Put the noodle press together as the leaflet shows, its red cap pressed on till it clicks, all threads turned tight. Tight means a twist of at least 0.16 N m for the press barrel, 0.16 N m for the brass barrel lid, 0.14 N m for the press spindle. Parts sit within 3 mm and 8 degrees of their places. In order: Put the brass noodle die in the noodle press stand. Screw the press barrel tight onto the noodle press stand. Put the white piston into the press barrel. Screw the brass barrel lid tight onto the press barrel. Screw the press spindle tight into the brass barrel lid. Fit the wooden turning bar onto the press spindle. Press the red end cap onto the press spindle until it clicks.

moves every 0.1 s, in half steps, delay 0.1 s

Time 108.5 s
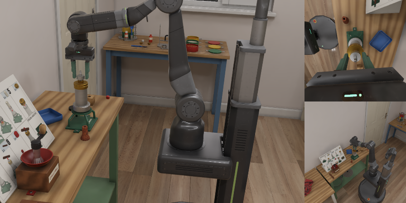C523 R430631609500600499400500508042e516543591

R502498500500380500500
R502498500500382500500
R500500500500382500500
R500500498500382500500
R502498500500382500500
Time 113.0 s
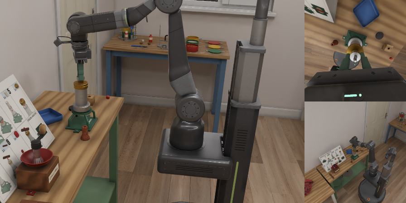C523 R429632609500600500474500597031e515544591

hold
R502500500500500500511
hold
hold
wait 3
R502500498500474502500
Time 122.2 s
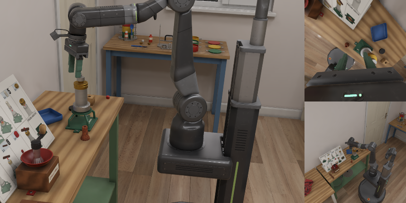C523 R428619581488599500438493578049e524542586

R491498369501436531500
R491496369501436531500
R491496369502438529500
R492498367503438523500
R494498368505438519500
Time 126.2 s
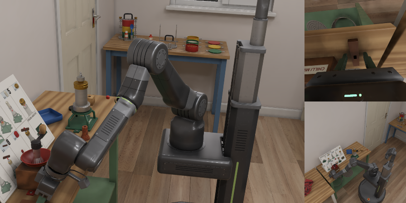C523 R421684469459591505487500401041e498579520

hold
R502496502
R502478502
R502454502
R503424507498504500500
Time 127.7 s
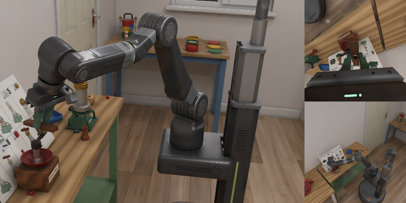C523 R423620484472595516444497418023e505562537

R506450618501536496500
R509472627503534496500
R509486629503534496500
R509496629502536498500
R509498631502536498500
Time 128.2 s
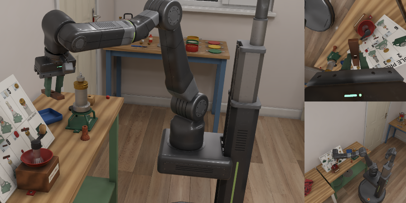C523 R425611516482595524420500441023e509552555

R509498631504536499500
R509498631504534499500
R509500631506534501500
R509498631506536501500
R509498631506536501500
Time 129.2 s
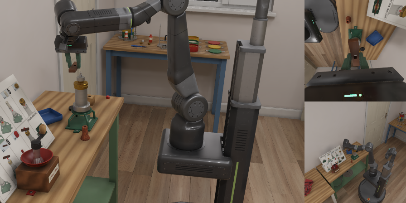C523 R429611587502592538400501503023e517544580

R504520606506516501500
R504538583504510501500
R503544549
R501538520
R501522504
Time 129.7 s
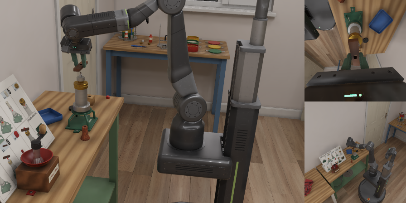C523 R430619609506591541401500514023e516544585

hold
hold
hold
R498508498
R496516497502500500500
R498522498
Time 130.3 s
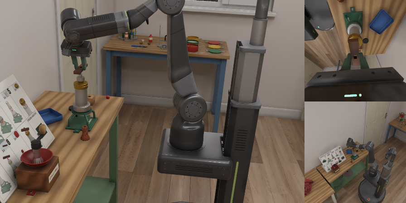C523 R430621609505591541401500513023e515544585

R500524500
R502526500
R502524500
hold
R500502500
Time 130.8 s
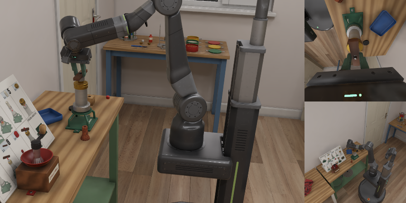C523 R429628608506591542401500514023e513545585

R502500500
hold
R502500500500500500517
hold
hold
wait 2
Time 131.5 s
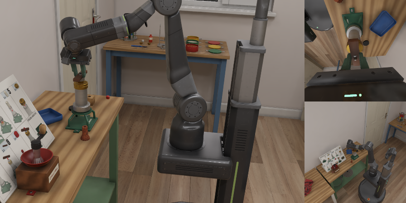C523 R429629608505591542401500514033e512545585

hold
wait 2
R502480500
R502460502
R505452509498500502500
R509458524495498503500
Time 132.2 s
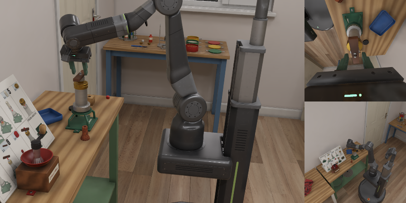C523 R429625609505591542401500513040e514544585

R513474550493490507500
R519492574486482512503
R521506586481474521500
R521518588479468529500
R521536588483464530500
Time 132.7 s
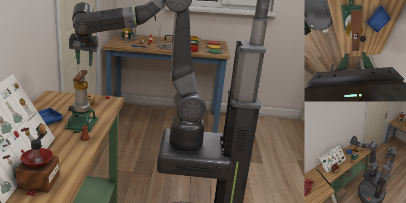C523 R433620623492594532400491502040e525541590

R521554588490462527500
R521568588502464516500
R523578588511466506500
R525584589517466494500
R527584589520468489500
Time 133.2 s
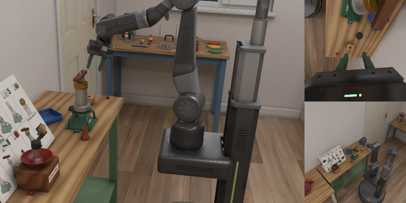C523 R438635648466592519409472470043e530541595

R527584589522470487500
R529584589524470485500
R529584589522470485500
R528584585518470487500
R523582574514476490500
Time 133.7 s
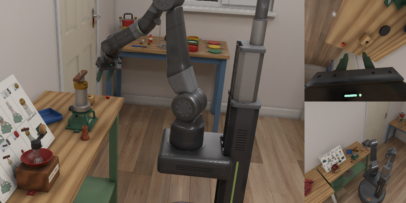C523 R446658672469591527420491441043e515545607

R517576559509484491500
R511560534505492495500
R504544513
R502522500
hold
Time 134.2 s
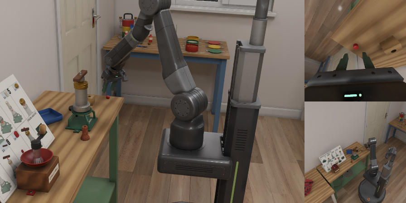C523 R450676686471591529428500430043e503552621

hold
hold
hold
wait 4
R499512494500498500500
R500526490
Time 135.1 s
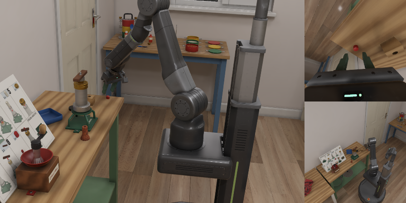C523 R450677685471591529428500430043e503553621

R499530492500498500500
R501526496
R502514498
R502504498
hold
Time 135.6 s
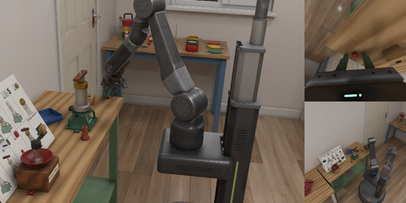C523 R449683684471591529429500429043e499555623

hold
R500498498502500500460
R500498498502500500460
R502498498500500500460
R502498498500500500462
hold
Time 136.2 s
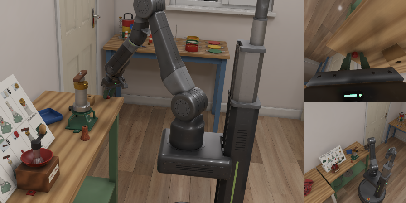C523 R449683684471591529429500429017e499555623

hold
R500488498
R500468498
R496446483500496500500
R490428456498492500500
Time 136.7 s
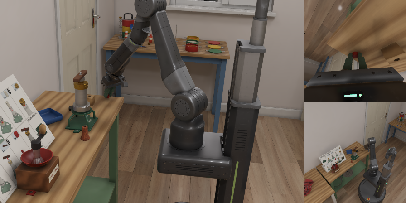C523 R449680684471591530429500429017e501554622

R486414433498488500500
R481406422498482498500
R480404416498476498500
R478404416498474498500
R478404416498474500500
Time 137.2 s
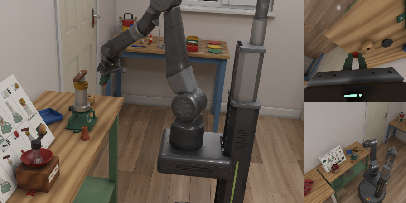C523 R445658667468592525440500420017e516544605

R478404416498474500500
R478404416500474500500
R476402416500474500500
R475406413498474500500
R475412409498474502500
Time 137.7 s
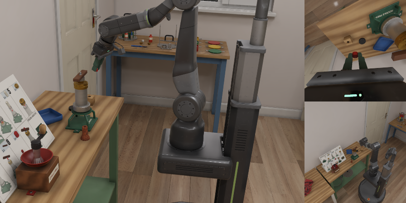C523 R439631645464592516460501408017e534540594

R473430399500476502500
R470454388500476502500
R470480392500480502500
R473498409500486502500
R481514437500492502500
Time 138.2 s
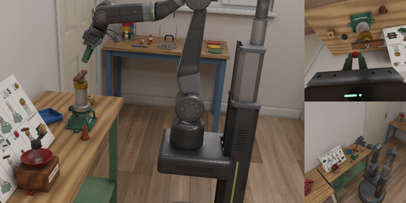C523 R432616617460591508481501402017e542540590

R491528466
R498528488
hold
hold
hold
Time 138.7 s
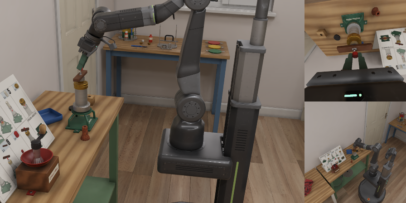C523 R429621608459591507484500401017e540540590

R500500500
hold
R500502502
hold
R500500500
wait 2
R500506502
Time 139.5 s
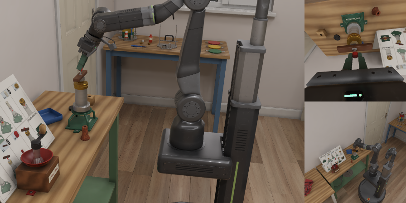C523 R429621608459591507484500401017e540540590

R499514504498500498500
R500516502
R500514500
R502508500
hold
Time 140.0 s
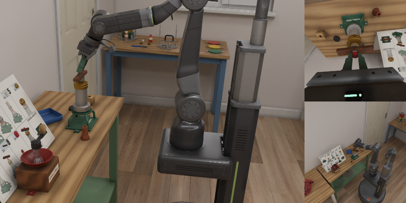C523 R429624609460591506484500401017e538540590

hold
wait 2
R500508500
R498516500
R498518500
R498522500
